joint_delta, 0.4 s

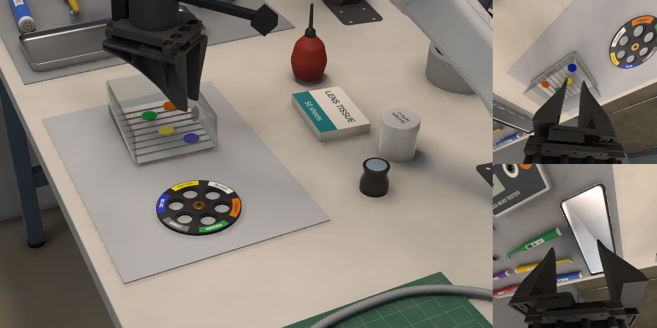R joints 1 27 72 83 92 3, 398 -295 113, -4 -3 -100, 3 100 -3, 75. L joints 35 46 51 81 91 -6, 413 61 71, 4 -1 -100, 66 75 2, 26. Camera 599 891 579, -24 -78 -58, -96 30 0

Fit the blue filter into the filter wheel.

L514511483498502492500
